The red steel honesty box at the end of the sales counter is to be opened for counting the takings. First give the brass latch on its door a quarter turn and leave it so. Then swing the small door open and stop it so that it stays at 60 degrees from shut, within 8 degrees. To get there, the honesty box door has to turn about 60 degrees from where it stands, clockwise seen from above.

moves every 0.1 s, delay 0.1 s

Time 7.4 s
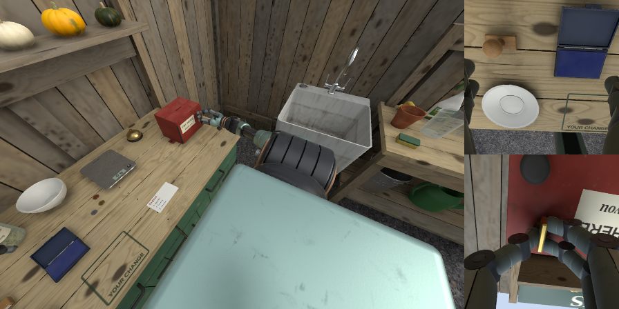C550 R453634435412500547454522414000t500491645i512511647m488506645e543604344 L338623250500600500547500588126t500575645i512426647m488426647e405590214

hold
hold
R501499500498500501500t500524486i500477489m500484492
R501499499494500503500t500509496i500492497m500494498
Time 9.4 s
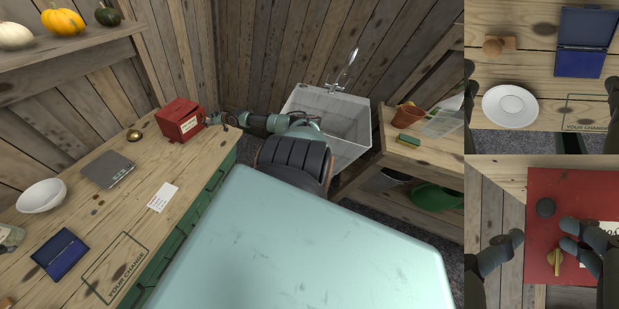C550 R463642433430547553444508418035t500473645i512526646m488526647e558588349 L338623250500600500547500588126t500575645i512426647m488426647e405590214

R485512509492497498500t500501500i500499500m500497499
R487509506t500505500i500495500m500494499
R491505504m500495500
R496502502500501499500t500505500i500495500m500496500
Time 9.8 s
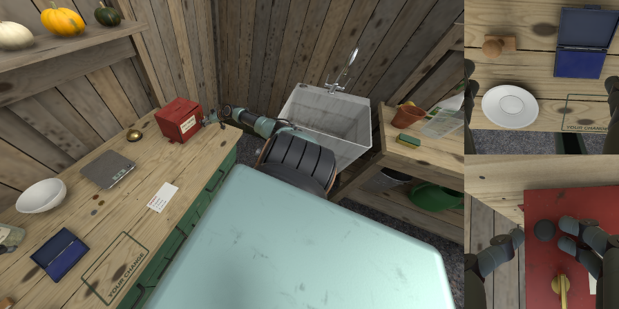C550 R457647437429556543448500414032t500475645i512524646m488523646e545597349 L338623250500600500547500588126t500575645i512426647m488426647e405590214

R499500500t500505500i500495500m500496500
Rt500505500i500495500m500495500
Rt500505500i500495500
Rt500505500i500495500m500495500
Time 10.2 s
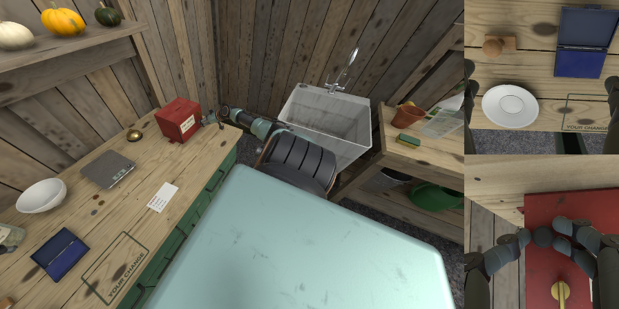C550 R456648438430557543448501415020t500481645i512518646m488518646e542598349 L339623250500600500547500588126t500575645i512426647m488426647e405590214

Rt500505500i500495500m500495500
R501498498t500499500i500495500m500495500
R503498496500501500500t500502499i500499499m500499499
R506498494500503499500t500515494i500490496m500490496
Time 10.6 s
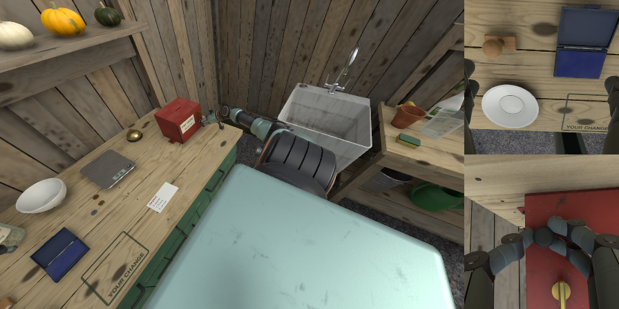C550 R456648438430557544447501415013t500484646i512514647m488514647e542598348 L338623250500600500547500588126t500575645i512426647m488426647e405590214

R509498492500505499500t500527486i500482491m500482491
R511498490499507501500t500531481i500477488m500477488
R512497487499509501500t500529483
R512497485500510500500i500477489m500477489
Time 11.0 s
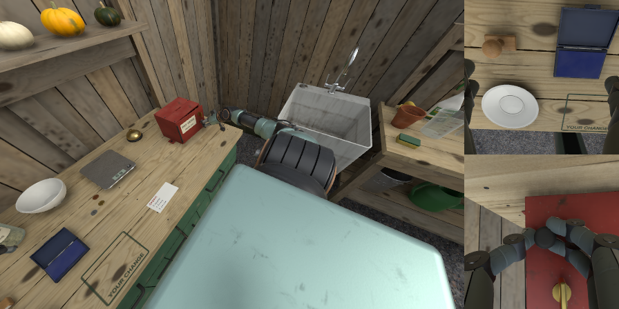C550 R459649436434558548442500419008t500488644i512512646m488513646e548596348 L339623250500600500547500588126t500575645i512426647m488426647e405590214

R511497484500510500500t500528483i500476488m500476488
R510497484500510501500t500529483
R509497484500510501500
R510497482500511501500
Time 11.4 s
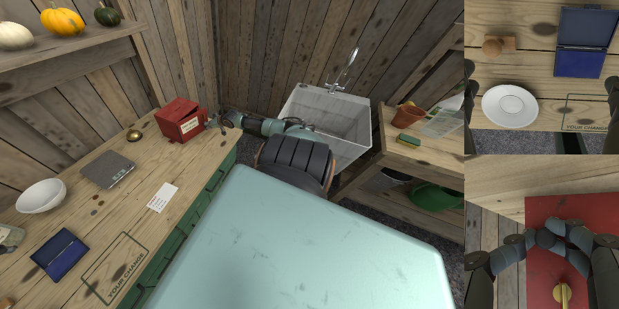C550 R464649431441558557431500428007t500488644i512512646m488513646e556592347 L338623250500600500547500588126t500575645i512426647m488426647e405590214

R510497479500512501500
R511497475500514501500
R510497472501517501500
R509497469502519501500
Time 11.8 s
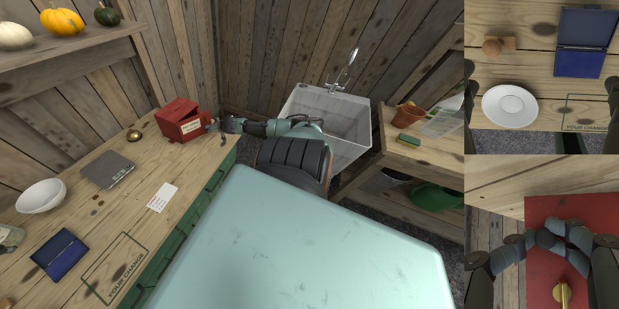C550 R468649423451557566419500441007t500488644i512511646m488512646e561588346 L338623250500600500547500588126t500575645i512426647m488426647e405590214

R508497467502520501500
R505497467502520501500t500528483i500478489
R503497467501520501500
R501497466501520502500
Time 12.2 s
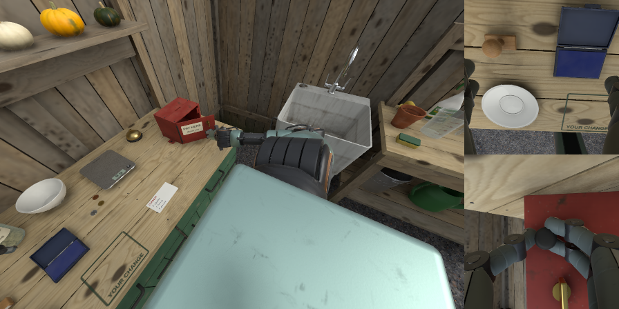C550 R473649412471554579406500465007t500488644i512511646m488512646e562597339 L338623250500600500547500588126t500575645i512426647m488426647e404590214

R498497470501517501500
R497497475501515501500
R496497481500511500500
R496497487500507500500
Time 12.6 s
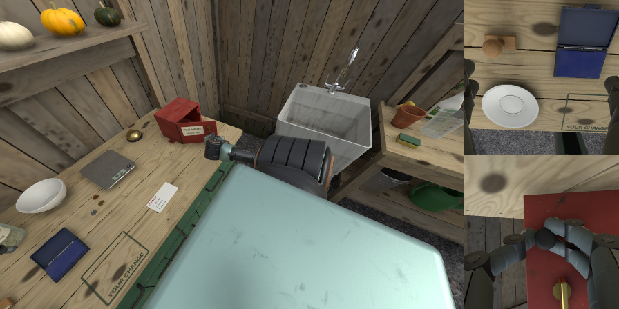C550 R474649401491553584401499490007t500488644i512511646m488512646e555614326 L338623250500600500547500588126t500575645i512426647m488426647e405590214

R497497492
hold
hold
Rt500527485i500479490m500477489
